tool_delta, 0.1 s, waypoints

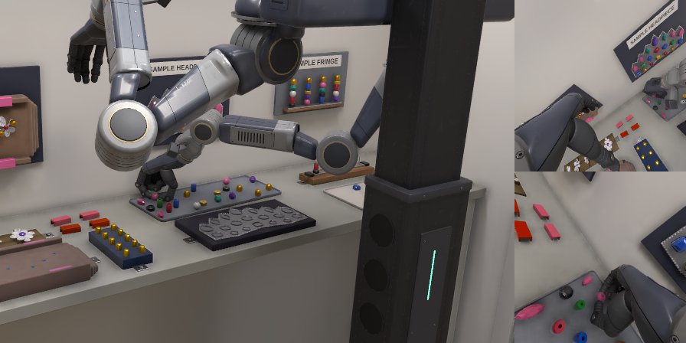R -210 613 1602, -5 100 2, -92 -5 40, 5, tips 18 31 106, 18 60 108, 6 43 73, -10 40 65, -21 39 59. L -285 285 1377, 0 100 0, 57 0 -82, 96, tips 15 12 123, 21 -106 124, 4 -106 125, -13 -107 122, -28 -104 102. Base. Camera 1434, 2 31 95, 100 -6 0

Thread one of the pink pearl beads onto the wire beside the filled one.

R475482459500500500495t501504499i500497498m500500496r500500496l501500497 L500500500500500500500 B500500500
